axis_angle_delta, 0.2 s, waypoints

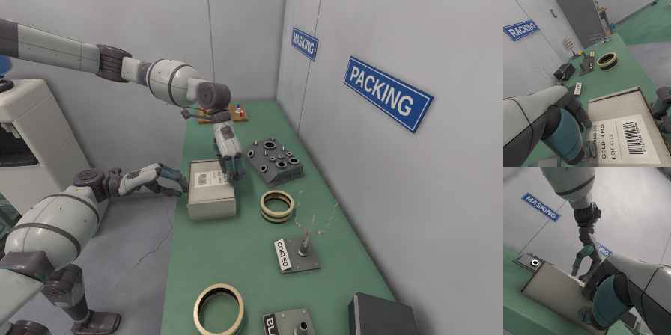R 538 239 860, 76 10 -64, 64 9 77, 20, tips 21 38 153, 30 78 154, 6 78 155. L 695 282 901, 0 0 -100, -55 84 0, 27, tips 21 -35 153, 29 -82 154, 6 -81 154. Base. Camera 776 -308 1400, 0 78 -62, 100 2 2

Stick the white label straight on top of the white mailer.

right position: 1.1 0.2 -1.1; rotation: -0.09 1.00 0.03 0.1; gripper: 2.0; thumb: 0.0 0.0 0.0; index: 0.0 0.0 0.0; middle: 0.0 0.0 0.0
left position: 0.1 0.1 -0.4; rotation: -0.62 -0.61 -0.50 0.2; gripper: 2.7; thumb: -0.2 0.0 0.0; index: 0.0 -0.1 0.0; middle: 0.0 0.0 0.0
base: 0.0 0.0 0.0
